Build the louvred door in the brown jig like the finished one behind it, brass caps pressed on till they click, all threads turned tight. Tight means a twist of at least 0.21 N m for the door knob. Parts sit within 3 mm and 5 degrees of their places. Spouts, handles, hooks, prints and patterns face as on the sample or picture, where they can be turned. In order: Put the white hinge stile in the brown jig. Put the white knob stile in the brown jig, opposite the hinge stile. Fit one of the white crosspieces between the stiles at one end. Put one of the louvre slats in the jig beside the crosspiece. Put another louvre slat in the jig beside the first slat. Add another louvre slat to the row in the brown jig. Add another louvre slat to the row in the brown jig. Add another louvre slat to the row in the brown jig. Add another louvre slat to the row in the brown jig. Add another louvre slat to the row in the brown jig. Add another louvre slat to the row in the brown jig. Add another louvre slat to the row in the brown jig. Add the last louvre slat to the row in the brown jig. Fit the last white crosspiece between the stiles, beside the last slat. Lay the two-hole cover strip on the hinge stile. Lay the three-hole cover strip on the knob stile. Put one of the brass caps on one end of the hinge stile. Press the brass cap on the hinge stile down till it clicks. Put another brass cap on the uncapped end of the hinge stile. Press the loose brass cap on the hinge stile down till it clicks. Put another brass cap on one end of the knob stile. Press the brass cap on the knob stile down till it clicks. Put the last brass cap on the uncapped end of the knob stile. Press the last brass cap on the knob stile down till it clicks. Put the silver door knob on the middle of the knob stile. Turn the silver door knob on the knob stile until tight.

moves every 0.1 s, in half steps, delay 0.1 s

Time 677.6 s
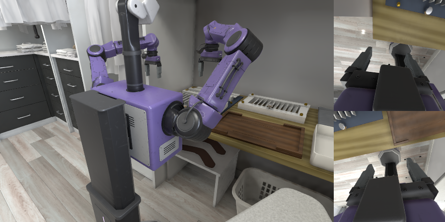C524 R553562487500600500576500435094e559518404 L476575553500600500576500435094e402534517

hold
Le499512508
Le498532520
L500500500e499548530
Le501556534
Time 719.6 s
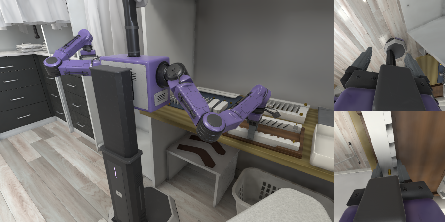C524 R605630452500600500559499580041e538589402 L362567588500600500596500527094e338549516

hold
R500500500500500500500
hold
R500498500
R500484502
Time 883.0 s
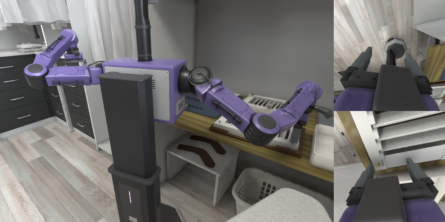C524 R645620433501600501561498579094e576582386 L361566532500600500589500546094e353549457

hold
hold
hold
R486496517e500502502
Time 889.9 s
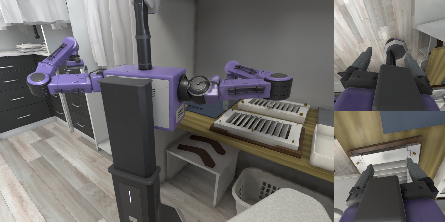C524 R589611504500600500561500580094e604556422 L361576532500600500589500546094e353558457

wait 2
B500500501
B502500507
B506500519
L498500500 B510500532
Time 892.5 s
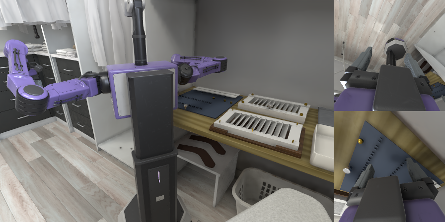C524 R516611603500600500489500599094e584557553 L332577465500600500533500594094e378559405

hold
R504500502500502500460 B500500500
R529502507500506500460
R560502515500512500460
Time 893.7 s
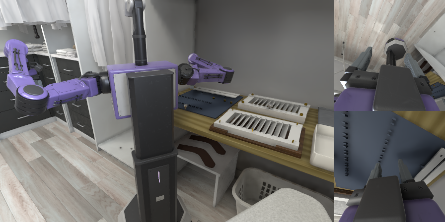C524 R551612611499600500515500599049e590572538 L332576465500600500533500594094e378559405

R656506538500534498500
R656506538500534498500
R656506538500534498500
R654506538500534498500
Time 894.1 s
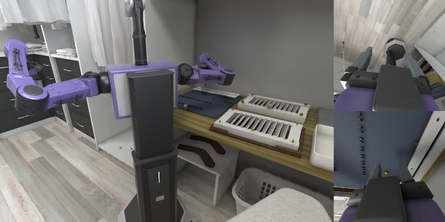C524 R575613617499600500533501594049e591574536 L332576465500600500533500594094e378559405

R652504540500534498500
R650506539500532498500
R644508539502532498500
R636514534502530496500
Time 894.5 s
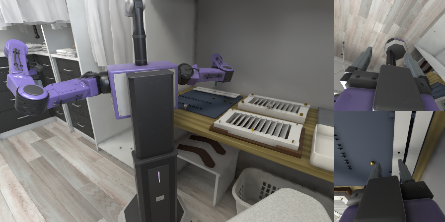C524 R598614623498600499550502587049e590569541 L332576465500600500533500594094e378559405

R617526530502526496500
R597536525502520496500
R566544520504514496500
R539546515
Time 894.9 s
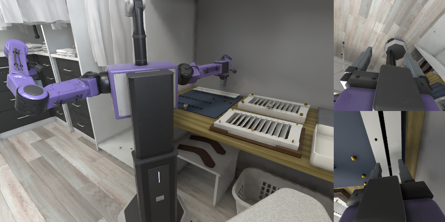C524 R617618627498600498562503579049e585560551 L332576465500600500533500594094e378559405

R517534511
R509520505
hold
hold
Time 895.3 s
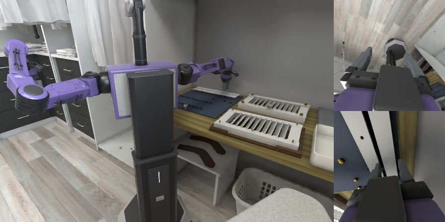C524 R622624629500600500564500577049e582559556 L332576465500600500533500594094e378559405

hold
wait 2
R498492500
R498486500
R498492498
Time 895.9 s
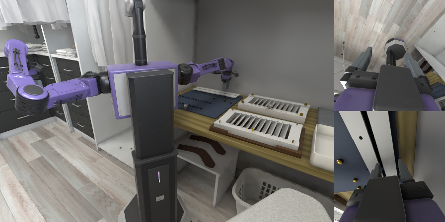C524 R622624629500600500564500577049e582559556 L332576465500600500533500594094e378559405

R500504498
R500510498
hold
hold
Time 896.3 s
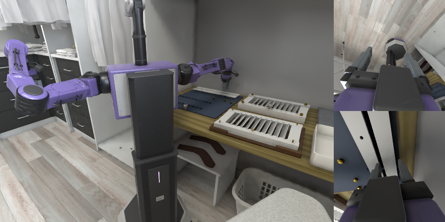C524 R622624629500600500564500577049e582559556 L332576465500600500533500594094e378559405

R500502500
hold
hold
hold
R500510502
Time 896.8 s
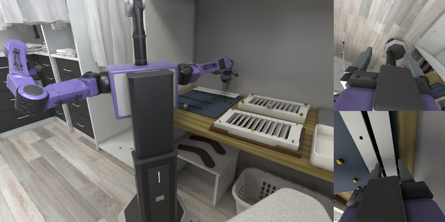C524 R622624629500600500564500577049e582559556 L332577465500600500533500594094e378559405

R498518502
R498526502
R498524502
R498518502
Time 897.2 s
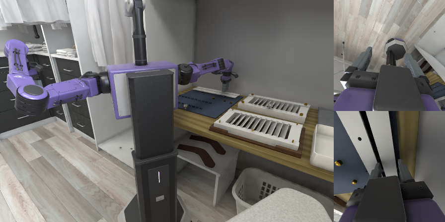C524 R622627629500600500564500577049e581560557 L332576465500600500533500594094e378559405

hold
hold
R500500500
hold
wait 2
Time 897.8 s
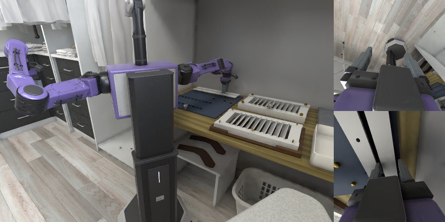C524 R622629630500600500564500577049e581560557 L332576465500600500533500594094e378559405

R500506500
R500512500
R500514500
hold
hold
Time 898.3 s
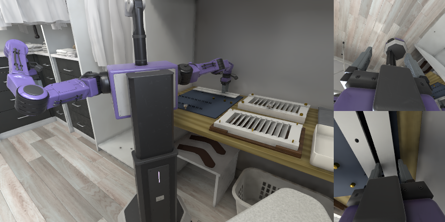C524 R622630630500600500564500577049e581560558 L332576465500600500533500594094e378559405

hold
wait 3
R500500500500500500460
R500498500500500500460
R500498500500500500460
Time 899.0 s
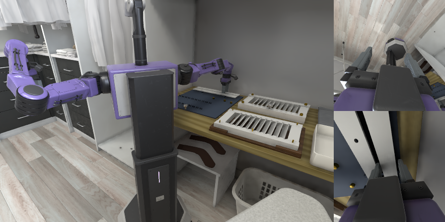C524 R622631630500600500564500577041e581561558 L332576465500600500533500594094e378559405

R500498500500500500490
R500498500500500500490
R500498500500500500490
R500486500
R500464500
R500448500
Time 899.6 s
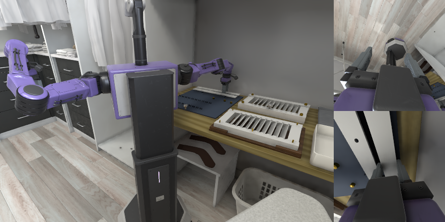C524 R622630630500600500564500577041e581560558 L332576465500600500533500594094e378559405

R500440500
R500448500
R500466500
hold
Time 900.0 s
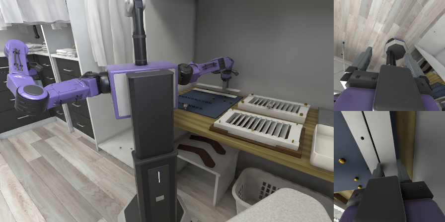C524 R622621630500600500564500577041e581558557 L332577465500600500533500594094e378559405

hold
hold
hold
R500494500 L500496498
R500482500e502482498 L500482500e500482500
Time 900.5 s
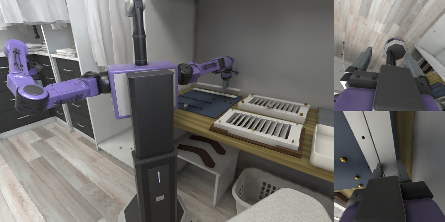C524 R622620630500600500564500577041e581558556 L332576465500600500533500594094e378559405

R500464500e502464498 L500464500e500464500
R500450500e502448498 L500450500e500448500
R500446500e500446498 L500448500e500446500
R500454500e498454498 L500456498
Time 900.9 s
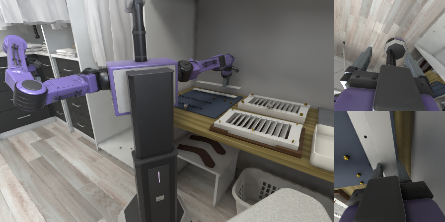C524 R622615630500600500564500577041e582554556 L332571465500600500533500594094e378554405

Re500472498
hold
hold
hold
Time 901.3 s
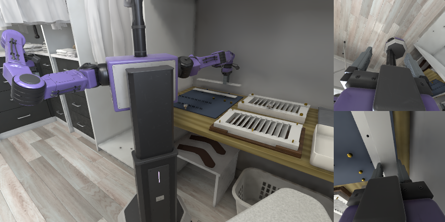C524 R622610630500600500564500577041e582548556 L332567465500600500533500594094e378549405

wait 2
B500500496
B499500486
B499500471
R502500496 L500498502 B498500457
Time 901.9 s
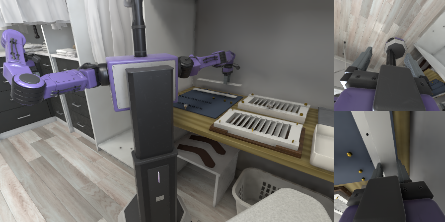C524 R624610628500600500565500576041e583548555 L332567466500600500534500594094e377549406

R504500496 B498500445
R504500496 L500498504 B497500436
R504500496 B497500429
L500500502 B497500424
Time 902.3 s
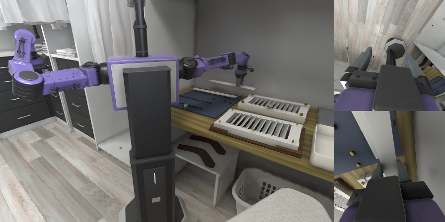C524 R645610602500600500576500565041e593548536 L332566486500600500548500588094e368549420

B497500422
B497500421
B497500424
B497500428
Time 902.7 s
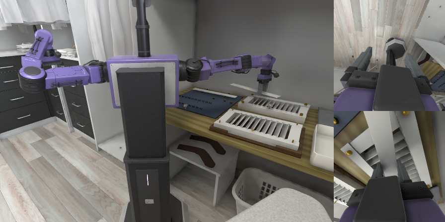C524 R669610558500600500588500547041e604548506 L338566516500600500566500575094e358548443

B497500436
B498500446
B498500457
R498500504 L498500500 B499500470
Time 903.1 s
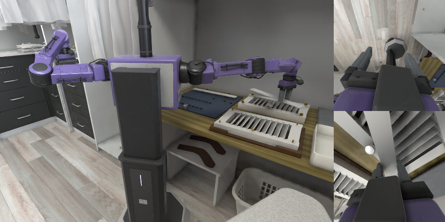C524 R681610518500600500596500529041e607548479 L348566539500600500579500561094e354548464

L498500498 B499500484
R499498506
L498502498
hold
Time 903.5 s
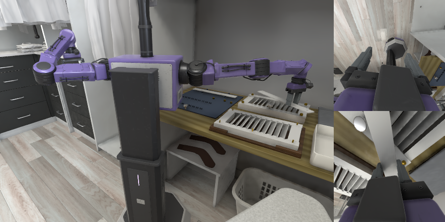C524 R683610506500600500597500524041e607548471 L352566546500600500582500557094e353548470

hold
hold
hold
R485502487500492500500
R468504477500480502500
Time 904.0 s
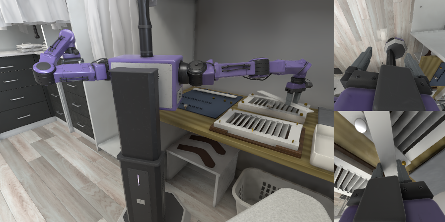C524 R683610506500600500597500524041e607548471 L352567545500600500582500557094e354549470

R446508463502468502500
R432510454502458502500
R423512447502454500500
R421510443502450500500
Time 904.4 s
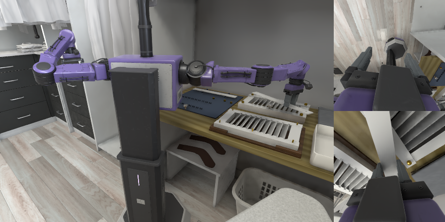C524 R677611502499600500593501537041e606556458 L352567545500600500582500557094e354549470

R420510441500452500500
R425508443500454500500
R429510444500456502500
R435512448500460502500
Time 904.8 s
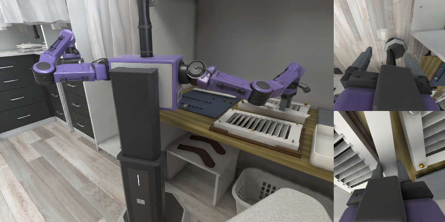C524 R665613494500600501580499560041e598572443 L352567545500600500582500557094e354549470

R442516455500464502500
R448522462500468502500
R459528472500476502500
R472530482500484502500
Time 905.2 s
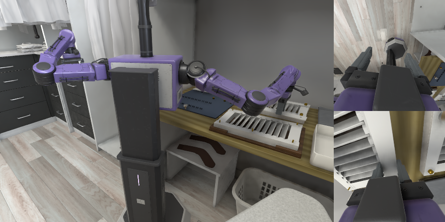C524 R655615486500600501567499574041e591579435 L352567545500600500582500557094e354549470

R485524489
hold
hold
R498502500
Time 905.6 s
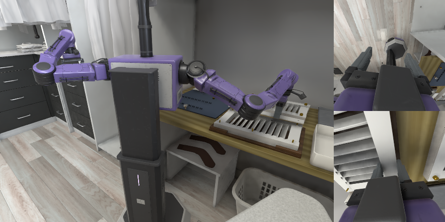C524 R652619484499600501561500579041e588582433 L352567545500600500582500557094e354549470

hold
hold
R500500500
hold
hold
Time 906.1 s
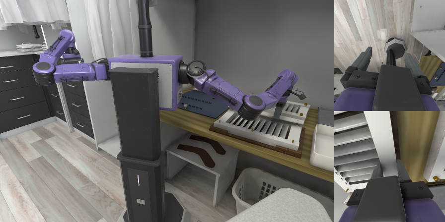C524 R652619484499600501561500579041e588582433 L352567545500600500582500557094e354549470

R502502502
R502504502
R502506502
R500508500
hold
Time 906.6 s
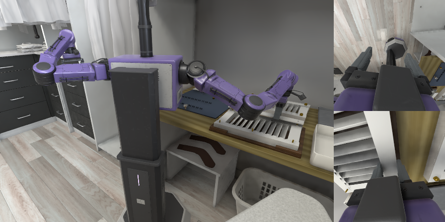C524 R652620484499600501561500579041e588582433 L352567545500600500582500557094e354549470

hold
R500502500
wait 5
R498502500e500506504
R500504500498500500500e498508504
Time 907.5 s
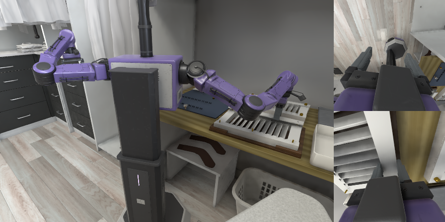C524 R652621484499600501561500579041e588582433 L352567545500600500582500557094e354549470

hold
R500504500
hold
R498506500
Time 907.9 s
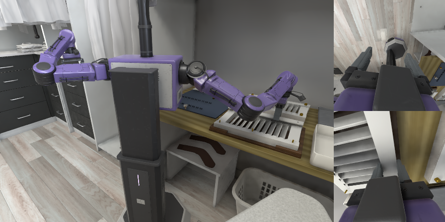C524 R652622484499600501561500579041e587583434 L352567545500600500582500557094e354549470

R500508500500500498500
R500512500
R500512500
R500510500
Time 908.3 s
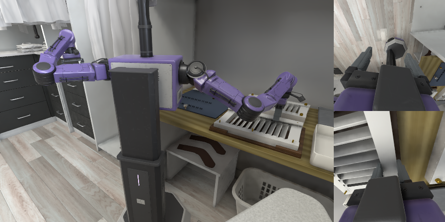C524 R652623484499600500561500579041e587584433 L352567545500600500582500557094e354549470

R500508500
R500506502
hold
R500502500
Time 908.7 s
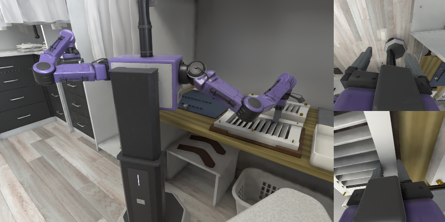C524 R652624484500600500561500579041e587585434 L352567545500600500582500557094e354549470

hold
hold
R500500500500500500510
R500500500500500500509
hold
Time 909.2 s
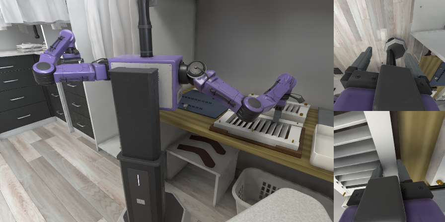C524 R652625484500600500561500579050e587585434 L352567545500600500582500557094e354549470

hold
R500492500
R500476500
R500456500
R498436500
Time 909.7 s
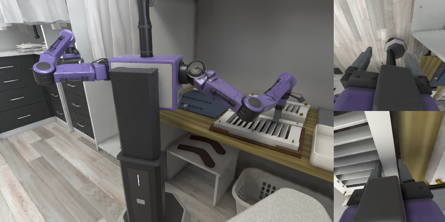C524 R652623484500600500561500579050e587584433 L352567545500600500582500557094e354549470

R500432500
R500440500e512474499
R500456502
hold
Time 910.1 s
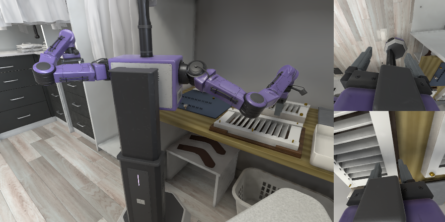C524 R652613484500600500561500579050e589579432 L352567545500600500582500557094e354549470

hold
hold
hold
hold
B500500504
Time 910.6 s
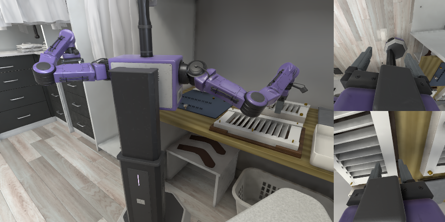C524 R652611484500600500561500579050e589578433 L352567545500600500582500557094e354549470

B500500516
B501500533
R498498502 L498500498 B501500550
R498498504 B502500562
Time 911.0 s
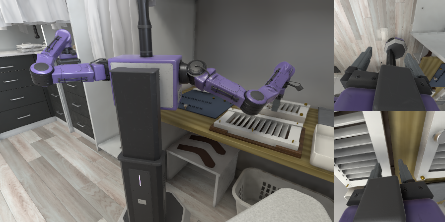C524 R651611495500600500557500583050e591578438 L348567538500600500579500562094e354549465

B502500570
R498500504 L498500498 B502500571
B501500568
B501500560
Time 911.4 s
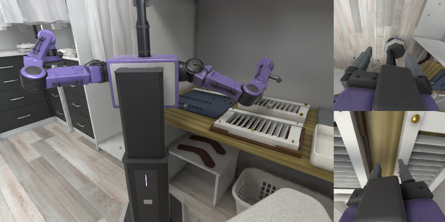C524 R643611532500600500539500592050e596578463 L337567513500600500565500576094e358549444

R500500498 B501500548
B501500532
R502500498 L502500502 B500500515
R504500496 L502500504
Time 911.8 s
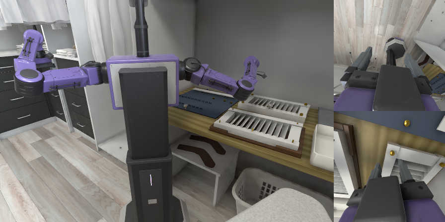C524 R634611553500600500527500596050e596578481 L333567496500600500555500584094e363549428

hold
hold
hold
hold
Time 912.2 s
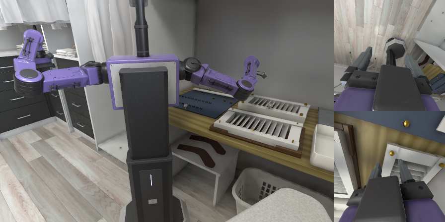C524 R635611553500600500527500596050e596578482 L334567496500600500555500584094e364549427

hold
hold
R492502525500504500503
R481502556500510500500
R468504593500516500500
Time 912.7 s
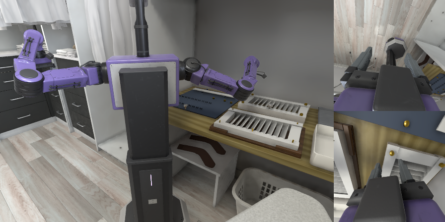C524 R634611553500600500528500596051e596578482 L334567496500600500555500584094e364549427

R461506620500522500500
R456508637500526500500e524444592
R455508643500526500500
R453506645502528500500
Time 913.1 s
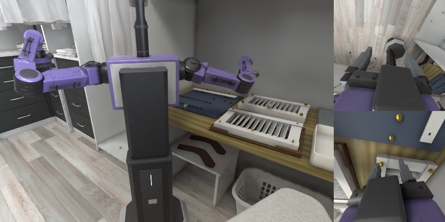C524 R629612569499600500537501593053e600571492 L334567496500600500555500584094e364549427

R453506645502528498500
R453506645502528498500
R455506643502526498500
R456510637502524500500
